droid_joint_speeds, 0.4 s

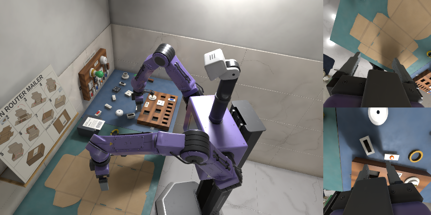R joints 147 9 -37 122 35 -34 -50, 347 -462 76, -1 0 -100, 0 -100 0, 50. L joints 148 2 19 80 12 -83 44, 554 141 273, 0 0 -100, 0 -100 0, 94. Torso joints 723. Base. Camera 473 655 1162, -18 -70 -69, -98 18 7

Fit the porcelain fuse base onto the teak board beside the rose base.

[-0.21, -0.02, 0.17, -0.22, 0.04, -0.01, -0.01, 0.47, 0.00, 0.00, 0.00, 0.00, 0.00, 0.00, 0.00, 0.00, 0.000, 0.000, 0.000, 0.000]
